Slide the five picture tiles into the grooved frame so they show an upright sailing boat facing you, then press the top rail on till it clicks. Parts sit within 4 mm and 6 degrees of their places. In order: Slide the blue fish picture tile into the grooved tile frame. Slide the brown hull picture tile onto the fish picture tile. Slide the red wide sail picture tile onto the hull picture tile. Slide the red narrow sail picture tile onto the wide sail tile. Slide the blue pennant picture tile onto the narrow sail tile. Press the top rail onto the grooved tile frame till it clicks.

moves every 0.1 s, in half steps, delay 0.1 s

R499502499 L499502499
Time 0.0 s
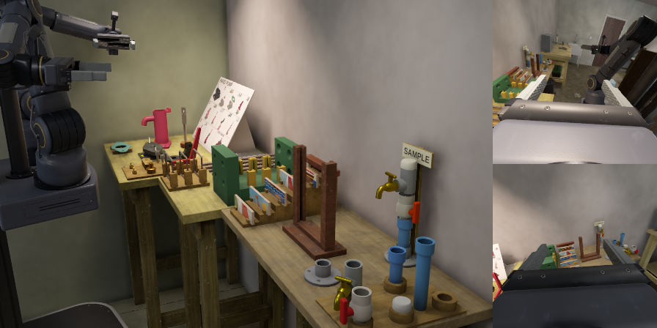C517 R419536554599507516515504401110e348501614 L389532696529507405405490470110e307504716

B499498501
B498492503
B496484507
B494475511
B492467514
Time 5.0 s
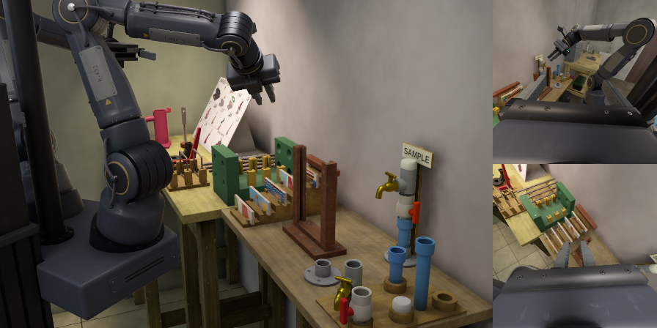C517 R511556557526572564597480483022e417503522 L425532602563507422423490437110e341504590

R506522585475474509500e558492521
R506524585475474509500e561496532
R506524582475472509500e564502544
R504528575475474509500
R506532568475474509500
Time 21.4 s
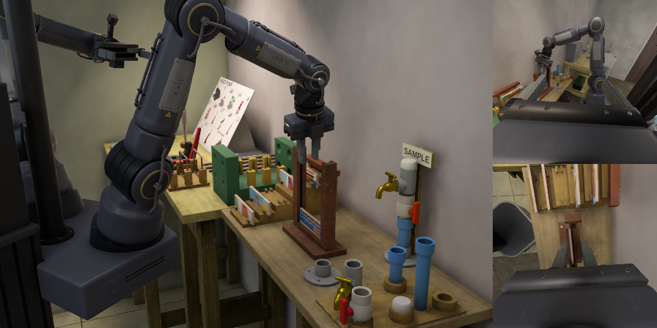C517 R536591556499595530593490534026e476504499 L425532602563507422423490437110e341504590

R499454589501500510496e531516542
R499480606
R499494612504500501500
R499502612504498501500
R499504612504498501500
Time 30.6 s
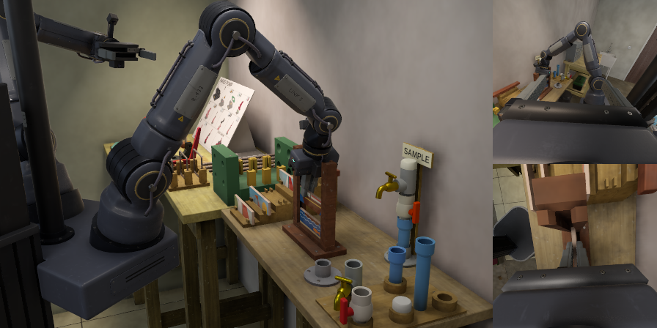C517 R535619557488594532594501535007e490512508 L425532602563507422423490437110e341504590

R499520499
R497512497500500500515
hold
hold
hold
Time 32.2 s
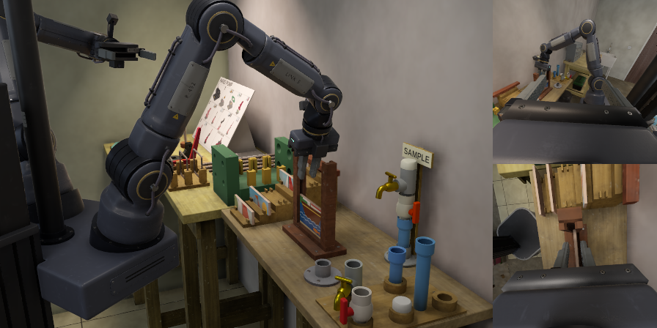C517 R535602557488594532594500534022e485508505 L425532602563507422423490437110e341504590

R483398511
R460414531
R439440550
R424468565
R418490568
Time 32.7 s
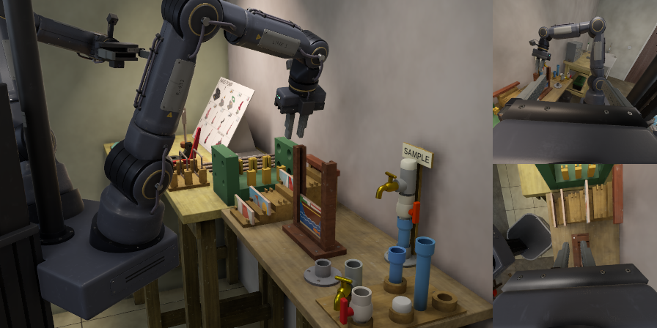C517 R526580565488594532594500534022e475504498 L425532602563507422423490437110e341504590

R415500571
R414502572
R418508571
R418518571
R427540562
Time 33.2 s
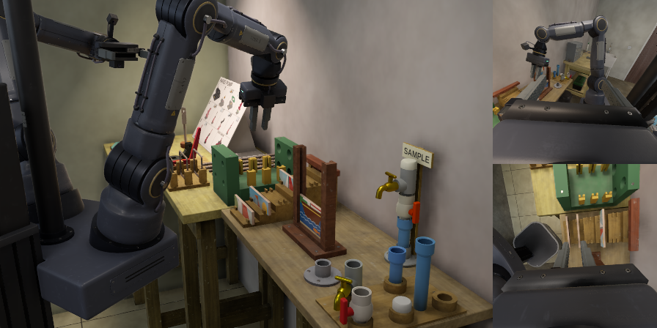C517 R504580584488594532594500534022e473503500 L425532602563507422423490437110e341504590

R436562552
R456586535
R472600520501500499500
R489608506
R497610500
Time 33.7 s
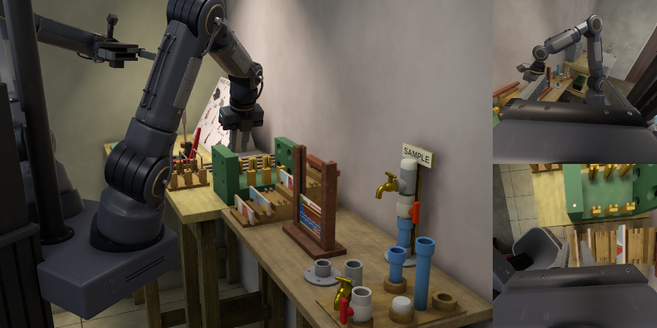C517 R491600595488594532594500535022e476504512 L425532602563507422423490437110e341504590

R500606497
R500596497
R500570497
R500548497
R500524497
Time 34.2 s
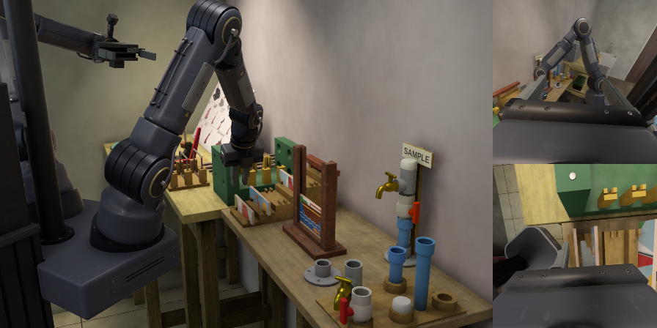C517 R491624595488594532594500534022e483511525 L425532602563507422423490437110e341504590

R499510499
Re504500496
R499500499
hold
R499502499
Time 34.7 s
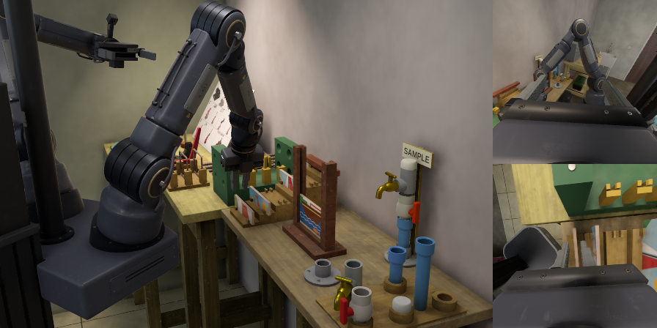C517 R491626595488594532594500534022e485512526 L425532602563507422423490437110e341504590

R499516499
R500530500
R500538500
R500540497500498500500
R499536496
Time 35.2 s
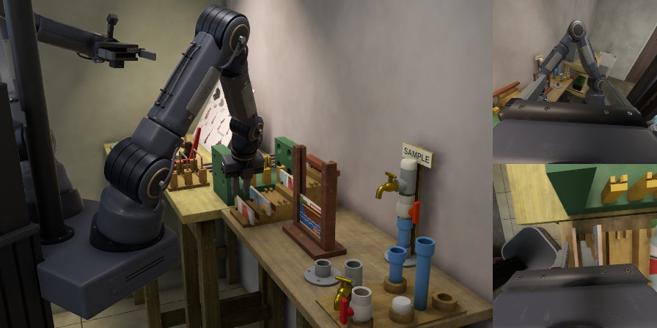C517 R491632595488594532594500535022e487514529 L425532602563507422423490437110e341504590

R499530499
R499518499
hold
hold
R500500497500500500485
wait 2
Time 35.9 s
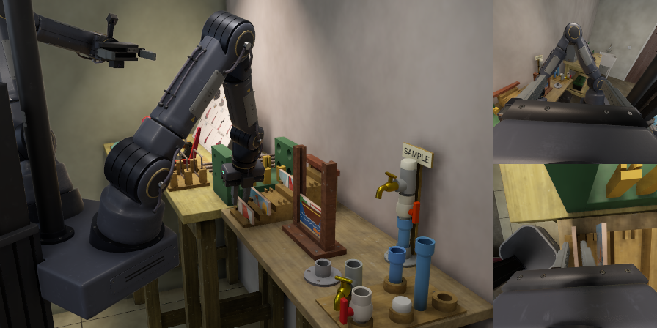C517 R491636595488594532594500535022e490518532 L425532602563507422423490437110e341504590

hold
hold
hold
hold
hold
R500488500
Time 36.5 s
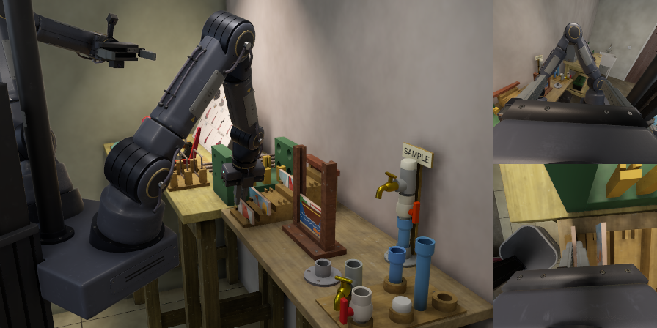C517 R491636595488594532594500535007e490518532 L425532602563507422423490437110e341504590

R500470500
R499444499
R499424499
R499410499
R499402499
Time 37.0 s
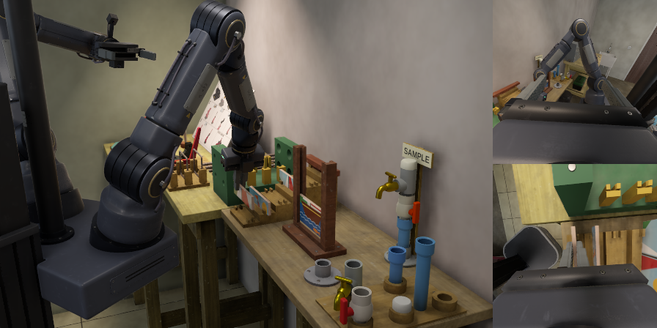C517 R491623595488594532594500535007e485512526 L425532602563507422423490437110e341504590

R503396500
R507396501e474478446
R520400506
R533404510
R542406508
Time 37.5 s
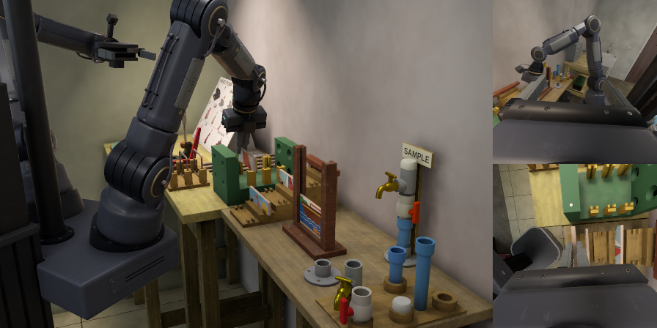C517 R495596596488594532594500535007e477505513 L425532602563507422423490437110e341504590

R549414499
R559424480
R566438459
R566460439
R566476428
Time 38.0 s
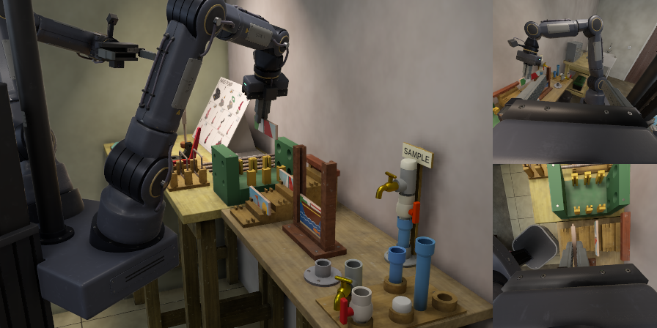C517 R510576591488594532594500535007e476504508 L425532602563507422423490437110e341504590

R565492421
R565500415
R562504412
R558504416
R549512425
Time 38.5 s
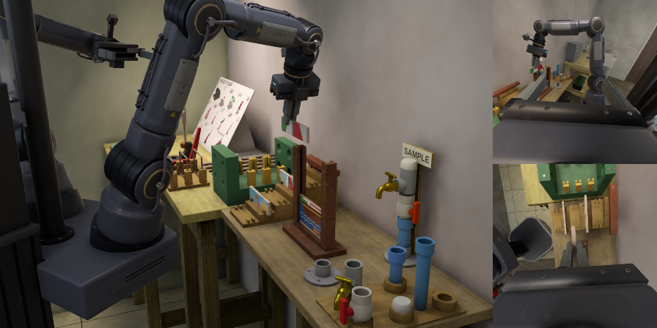C517 R527574570488594532594500535007e476504501 L425532602563507422423490437110e341504590

R540520438
R527522453
R516522467
R504516482
hold
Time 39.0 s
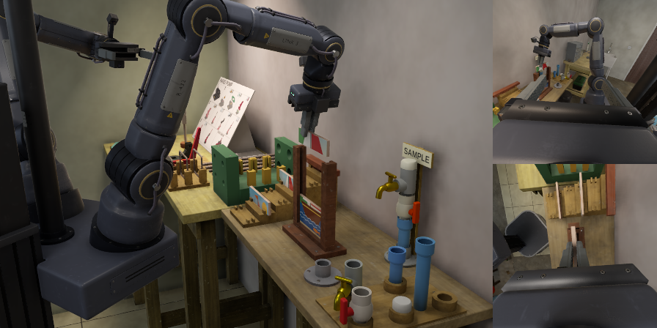C517 R535579557488594532594500535007e477505499 L425532602563507422423490437110e341504590

R499500499
hold
R499502499
R499510499
R499520499499502499500
R499526499
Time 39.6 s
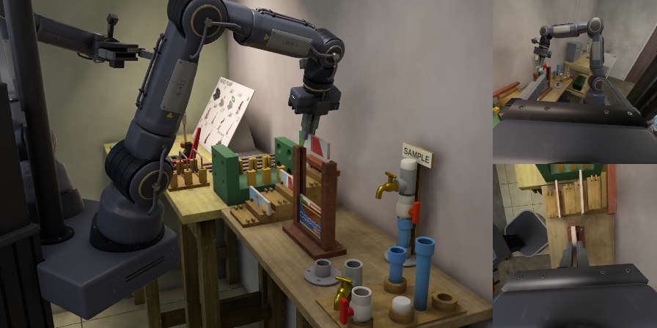C517 R535580556488594532594500535007e477505499 L425532602563507422423490437110e341504590

R497532500
R499548499
R499566499
R499580499
R499584499
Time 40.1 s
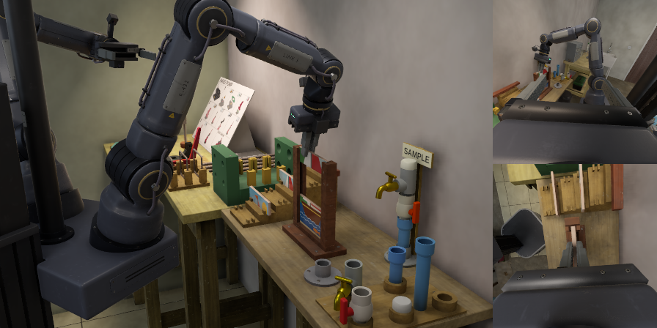C517 R535593557489594532594500535007e480506501 L425532602563507422423490437110e341504590

R499580499
R499574499
R499556499
R499540499500500500500
R499522499
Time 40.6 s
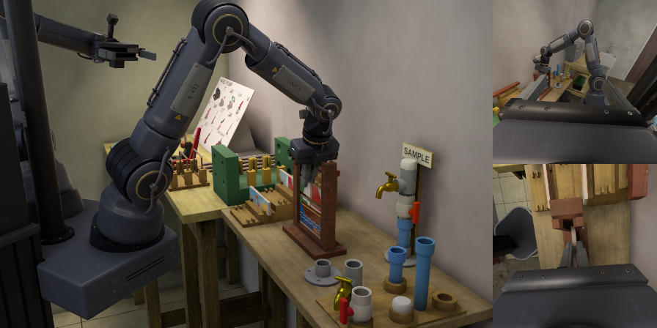C517 R535611557488594532594500534007e487510506 L425532602563507422423490437110e341504590

R497512500500500500515
hold
hold
hold
R499502499
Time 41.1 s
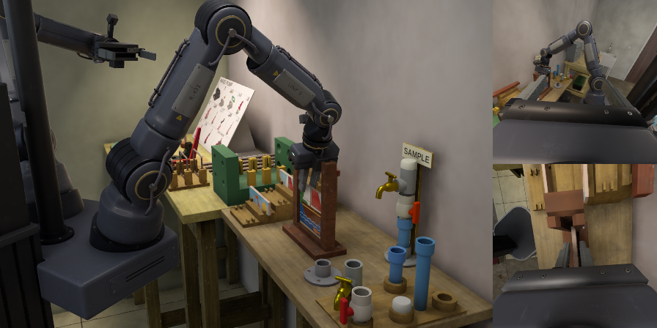C517 R535613557488594532594500535022e489511507 L425532602563507422423490437110e341504590

hold
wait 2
R499484499
R499462499
R499432499
R499412499
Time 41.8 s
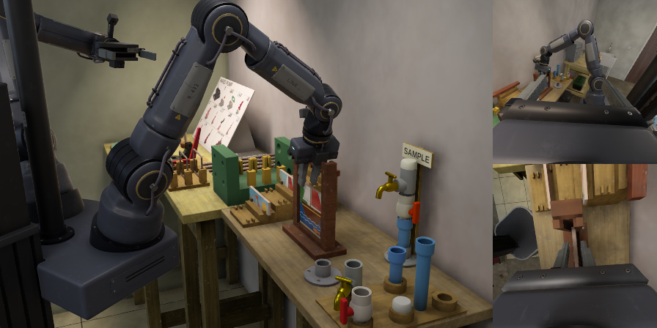C517 R535608557488594532594500535022e487510506 L425532602563507422423490437110e341504590

R496398504
R496394513
R490410541
R485430569
R479462595
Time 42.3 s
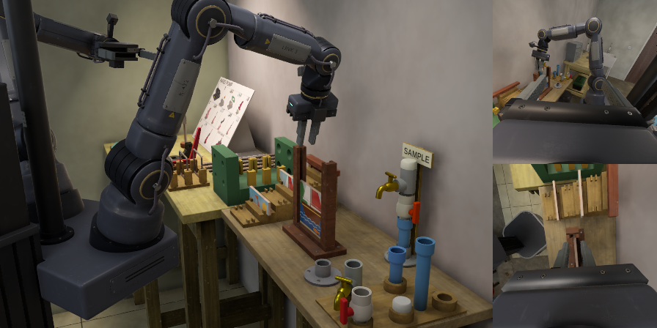C517 R534583562489594532594500534022e479505501 L425532602563507422423490437110e341504590

R479486606
R479500612
R479508609
R479528600
R480550591
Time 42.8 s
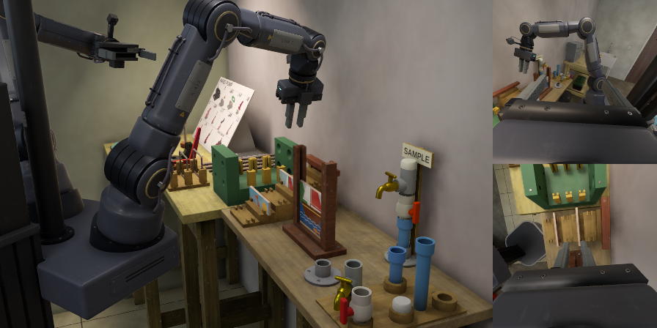C517 R529580591488594531594500535022e483508515 L425532602563507422423490437110e341504590

R486576568
R490594547e527530541
R494602523
R499594504
R499574499
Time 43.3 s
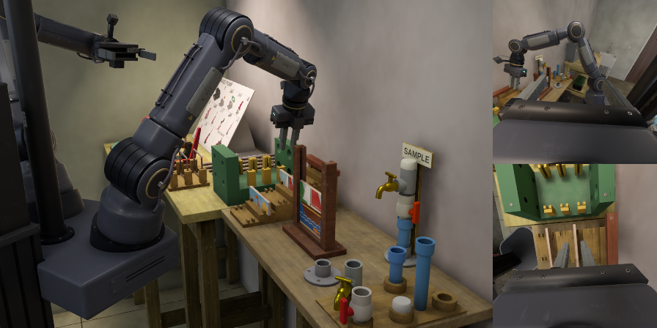C517 R526602604488594531594500534022e489515528 L425532602563507422423490437110e341504590

R499550499
R499526499
hold
hold
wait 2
R499516496
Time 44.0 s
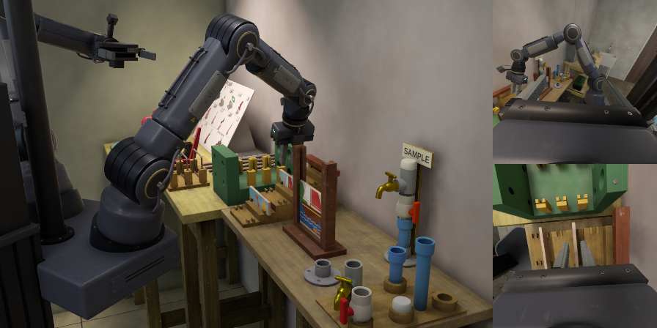C517 R526611604488594532594500534022e492519531 L425532602563507422423490437110e341504590

R499532496
R500540497501498501500
R500540497
R499536499
R497530497
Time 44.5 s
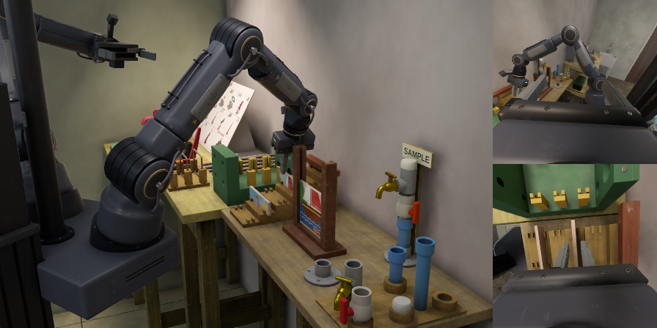C517 R527618604488594532594500535022e495521532 L425532602563507422423490437110e341504590

R499518499
hold
hold
R499500499501500499485
hold
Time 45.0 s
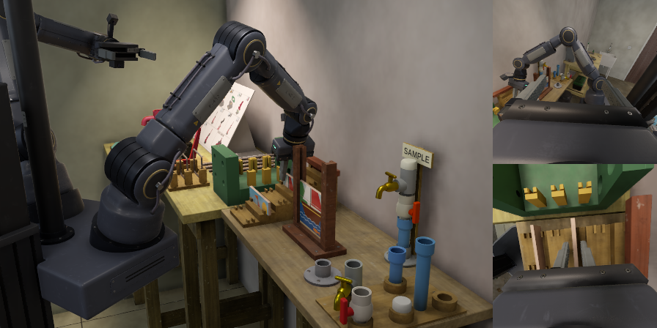C517 R526622604487594532594500535022e496523533 L425532602563507422423490437110e341504590

hold
hold
hold
hold
hold
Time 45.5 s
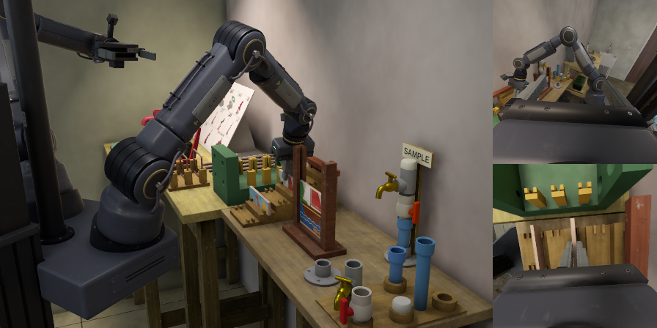C517 R526622604488594532594500535007e496523533 L425532602563507422423490437110e341504590

R500502497500500500497
hold
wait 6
R500488500
R500470500
R499442499
